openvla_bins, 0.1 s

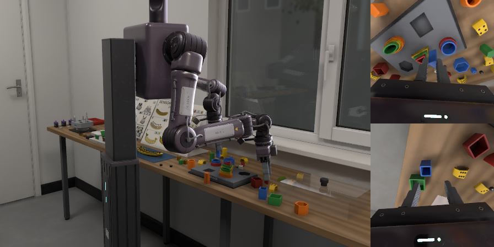R 319 199 1416, 16 98 13, 33 -18 93, 52. L 155 111 1704, 16 97 21, -11 -19 98, 17. Base. Camera 556, 1 -98 -19

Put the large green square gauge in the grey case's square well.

133 133 115 129 133 129 145 137 129 122 127 124 128 1 128 128 128
